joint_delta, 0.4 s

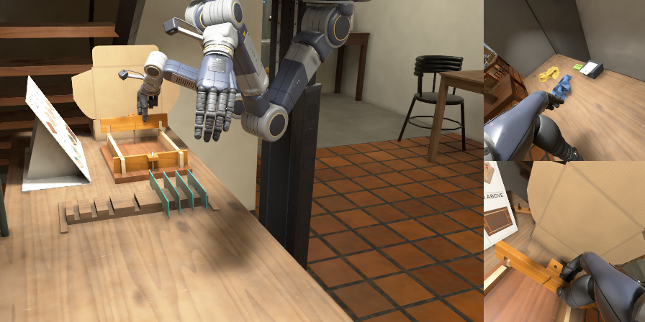R joints 30 -20 25 129 -26 -92 64, 120 -469 886, 3 -5 -100, -50 -86 2, 7, tips 15 36 124, 23 58 126, 6 58 125, -10 40 59, -20 37 55. L joints -13 46 6 98 -28 -111 35, 553 197 1071, 9 -13 -99, -74 -67 2, 96, tips 15 12 123, 21 -106 124, 4 -106 125, -13 -107 122, -28 -104 102. Torso joints 623. Base. Camera 1239 814 1328, -75 -56 -34, -61 79 3

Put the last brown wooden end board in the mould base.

R505484497487516528514493t503522492i498488496m500490495r500500499l501500500 B500500500
